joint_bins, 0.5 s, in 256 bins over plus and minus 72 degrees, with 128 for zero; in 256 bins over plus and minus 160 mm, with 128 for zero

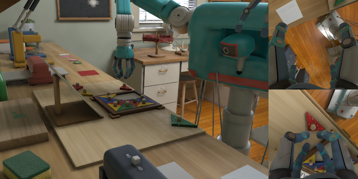R joints 27 116 -43 140 95 -61 -21, 251 -426 76, 0 -1 -100, 46 89 -1, 25, tips 0 -20 123, 19 0 123, 0 19 123, -19 0 123. L joints 108 50 -67 95 -65 103 -17, 412 127 316, 0 0 -100, 0 -100 0, 126, tips 0 73 123, 73 0 123, 0 -73 123, -73 0 123. Torso joints 462. Base. Camera 1102 227 368, -78 -54 -31, -58 81 3

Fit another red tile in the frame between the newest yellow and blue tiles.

126 131 125 130 125 134 133 52 128 128 128 128 128 128 128 128 128 128 128 128 128 128 128 128 128 128 128 255 128 128 128 128 128 128 128 128 128 128 128 128 128 128 128 128
